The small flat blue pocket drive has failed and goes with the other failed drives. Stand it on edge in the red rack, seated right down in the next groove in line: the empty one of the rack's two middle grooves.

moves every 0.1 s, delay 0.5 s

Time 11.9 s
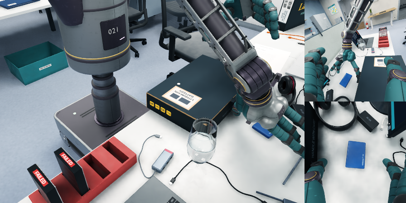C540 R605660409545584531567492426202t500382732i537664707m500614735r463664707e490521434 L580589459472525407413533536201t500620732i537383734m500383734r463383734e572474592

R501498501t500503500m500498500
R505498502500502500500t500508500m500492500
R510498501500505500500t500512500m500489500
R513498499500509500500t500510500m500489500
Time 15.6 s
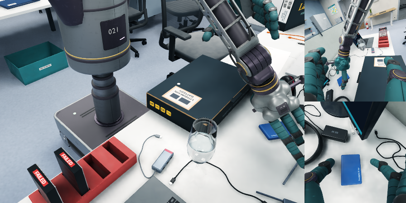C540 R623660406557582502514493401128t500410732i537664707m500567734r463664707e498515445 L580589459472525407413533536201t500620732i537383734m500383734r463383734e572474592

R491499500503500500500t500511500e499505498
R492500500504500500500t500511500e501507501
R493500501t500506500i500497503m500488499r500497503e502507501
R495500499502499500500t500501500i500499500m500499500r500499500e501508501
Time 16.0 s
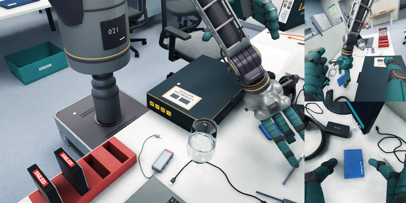C540 R617660408557582502513494401113t500420732i537664707m500561734r463664707e494511440 L580589459472525407413533536201t500620732i537383734m500383734r463383734e572474592

R496499499502500501500t500501500m500501500e502508502
R497500500502500501500t500503500i500502498m500506501r500502498e503510502
Rm500503500e502507502
R499498500501500500500
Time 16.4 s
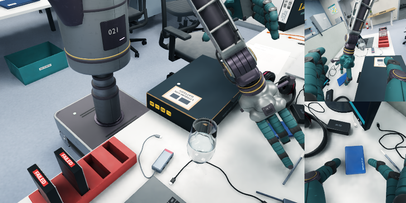C540 R613661408557582505513498401096t500434732i537665706m500558734r463665706e492510437 L580590459472525407413533536201t500620732i537383734m500383734r463383734e572474592

hold
hold
hold
hold
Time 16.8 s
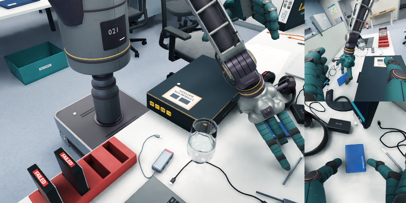C540 R612662408556582508513501401091t500437732i537663707m500556734r463663707e492511437 L580590459472525407413533536201t500620732i537383734m500383734r463383734e572474592

hold
hold
hold
hold
R499498500
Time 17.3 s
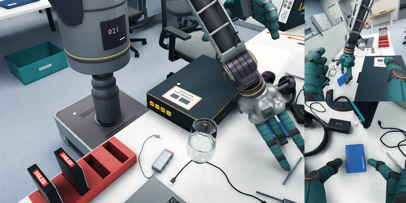C540 R613662408556582509513501401091t500439732i537665706m500558734r463665706e492511437 L580589459472525407413533536201t500620732i537383734m500383734r463383734e572474592

R499500500500501499500
R499502500
R499504500500501499500
R498498500500500500500
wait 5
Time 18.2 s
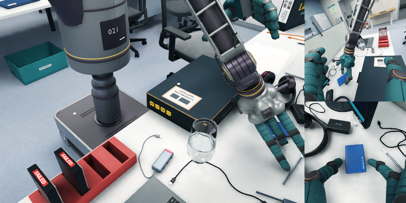C540 R613662408557582508512501401090t500439732i537665706m500558734r463665706e492512436 L580589459472525407413533536201t500620732i537383734m500383734r463383734e572474592

R499501500m500500501
R499504500
R498505500
Rm500501501
hold
Rt500501500
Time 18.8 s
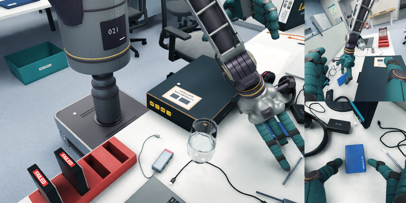C540 R613662408557582508512501401090t500439732i537665706m500558734r463665706e492512436 L580589459472525407413533536201t500620732i537383734m500383734r463383734e572474592

hold
Rt500505500m500495500
hold
hold
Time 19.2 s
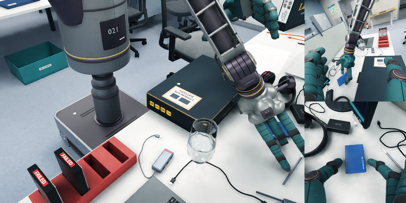C540 R613662408557582508512501401090t500439732i537665706m500557734r463665706e492512436 L580589459472525407413533536201t500620732i537383734m500383734r463383734e572474592

R498505501t500505500m500495500
Rt500505500
Rt500505500m500495500
Rt500505500
R498505501500501500500t500505500m500495500
Rt500505500
Rt500505500m500500501
Rt500505500
Rt500505499m500501500
Rt500506497
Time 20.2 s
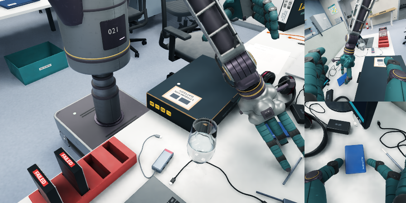C540 R613662408557582508512501401084t500442732i537665706m500554734r463665706e492512436 L580589459472525407413533536201t500620732i537383734m500383734r463383734e572474592

hold
Rt500504496
R497504501t500504500i500499501m500496500r500499501
Rt500510498i500492507m500485498r500492507
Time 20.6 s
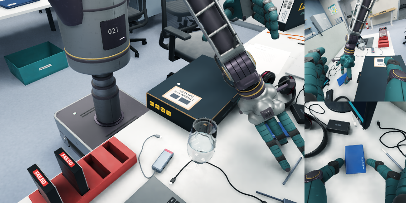C540 R613662408558581508511501401081t500444732i537665706m500554735r463665706e491512436 L580589459472525407413533536201t500620732i537383734m500383734r463383734e572474592

Rt500517497i500490508m500474495r500490508
Rt500518496i500490508m500472494r500490508
Rt500519492i500490508m500470494r500490508
Rt500519488i500490507r500490507
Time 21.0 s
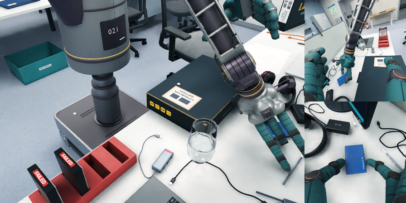C540 R613662408558581507511500401076t500449729i537665706m500553734r463665706e492512436 L580589459472525407413533536201t500620732i537383734m500383734r463383734e572474592

Ri500489507r500490507
Ri500489507r500490507
Rt500519493i500489507r500489507
R497500502t500518494i500489506
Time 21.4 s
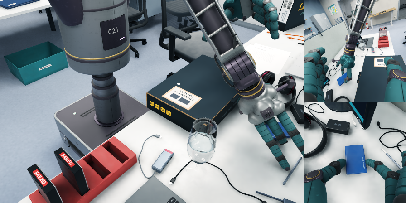C540 R613663408558581507511500401068t500453729i537655714m500549733r463656713e492512436 L580589459472525407413533536201t500620732i537383734m500383734r463383734e572474592

R497496502i500489506m500471493r500489507
R498492502i500491504r500489507
R498487502i500492504r500489507
R498480502i500495502r500489506
